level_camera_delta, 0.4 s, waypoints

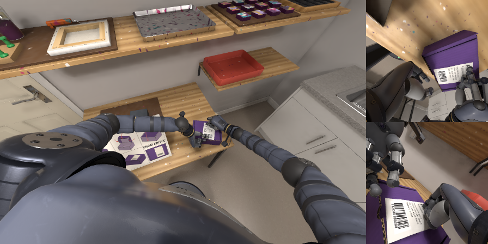R 164 711 429, -41 82 41, -58 -58 58, 0, tips 21 44 80, 17 48 125, 6 43 74, -10 40 66, -22 39 60. L 132 682 307, 92 38 6, 36 -91 23, 7, tips 15 -31 125, 16 -62 125, 6 -44 74, -10 -40 66, -21 -39 60. Base. Head 22 58. Camera 796, 0 85 53, 100 0 0

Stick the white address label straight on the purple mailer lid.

R500502500500500500500t501500501i499506501m500500500r500500500l500500500 L492498515509509530499t500500500i500500500m500500500l500500500 B500500500
